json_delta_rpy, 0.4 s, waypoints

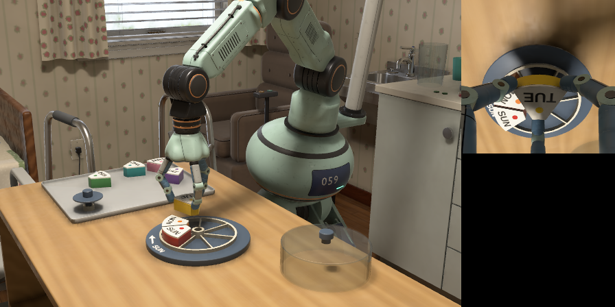R 192 -557 84, 0 -1 -100, 60 80 -1, 61, tips 0 -36 146, 32 19 146, -35 20 147. Base. Camera 1269 -1109 556, -81 50 -30, 52 85 0

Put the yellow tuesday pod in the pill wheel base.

{"arm": {"position": {"x": 0.7, "y": -3.1, "z": -19.5}, "rotation": {"roll": 0.0, "pitch": -0.5, "yaw": 0.5}, "grip": 0.32, "thumb": {"thumb_x": 0.0, "thumb_y": 4.2, "thumb_z": -0.9}, "index": {"index_x": -5.6, "index_y": -1.2, "index_z": -1.0}, "middle": {"middle_x": 9.2, "middle_y": -5.5, "middle_z": -1.9}}, "base": {"forward": -0.1, "left": 0.2, "turn_left": 0.0}}
